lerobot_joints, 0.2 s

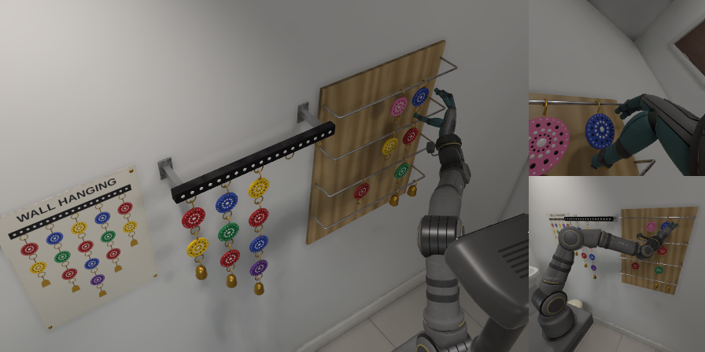R joints 12 27 -43 91 -15 -52 91, 546 -377 1303, 100 1 0, 1 -76 65, 72, tips 12 -3 105, 18 82 106, 3 81 105. Torso joints 564. Base. Camera -203 653 2167, 60 -40 -69, -55 -84 1
{"j1.pos": 12.1, "j2.pos": 27.3, "j3.pos": -43.1, "j4.pos": 91.5, "j5.pos": -15.5, "j6.pos": -52.3, "j7.pos": 91.3, "grip.pos": 90, "thumb_x.pos": 12.2, "thumb_y.pos": -3.4, "thumb_z.pos": 104.9, "index_x.pos": 18.2, "index_y.pos": 82.2, "index_z.pos": 105.8, "middle_x.pos": 2.9, "middle_y.pos": 81.2, "middle_z.pos": 105.0, "t1.pos": 564.5, "forward.pos": 0.0, "left.pos": 0.0, "turn_left.pos": 0.0}

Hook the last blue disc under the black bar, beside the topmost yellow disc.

{"j1.pos": 12.3, "j2.pos": 27.7, "j3.pos": -43.0, "j4.pos": 90.7, "j5.pos": -15.1, "j6.pos": -52.0, "j7.pos": 91.5, "grip.pos": 90, "thumb_x.pos": 12.2, "thumb_y.pos": -3.1, "thumb_z.pos": 104.7, "index_x.pos": 18.2, "index_y.pos": 82.1, "index_z.pos": 105.8, "middle_x.pos": 3.0, "middle_y.pos": 81.3, "middle_z.pos": 105.9, "t1.pos": 564.5, "forward.pos": 0.1, "left.pos": 0.0, "turn_left.pos": 0.0}
